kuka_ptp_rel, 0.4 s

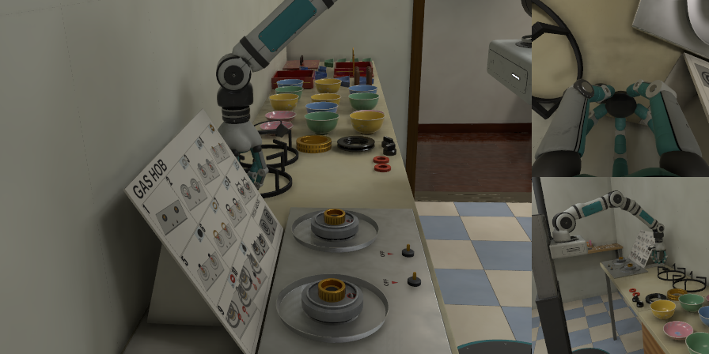R joints -11 66 63 0 50 -43, 726 136 69, 0 1 -100, 58 81 1, 42, tips 0 -27 146, 27 -9 146, 18 24 146, -18 24 146, -27 -9 146. Torso joints 840. Base. Camera 505 1265 521, 13 -93 -35, -99 -13 -4

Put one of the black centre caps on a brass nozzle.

PTP_REL {A1 -1.42, A2 -12.01, A3 21.83, A4 0.03, A5 -9.78, A6 1.36}
GRIP(28.0)
